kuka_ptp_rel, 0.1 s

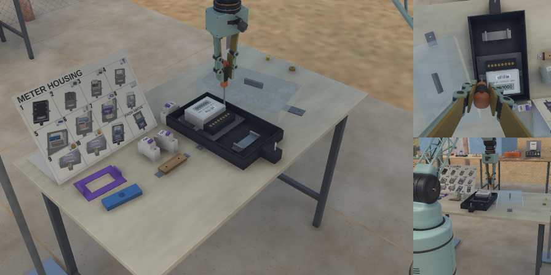R joints 5 47 80 0 53 9, 936 -84 184, 0 0 -100, 25 97 -1, 31. Torso joints 158. Camera 82 963 966, 52 -58 -62, -74 -67 0

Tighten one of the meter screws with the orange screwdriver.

PTP_REL {A1 0.02, A2 0.07, A3 -0.13, A4 0.01, A5 0.06, A6 8.88}
GRIP(22.2)
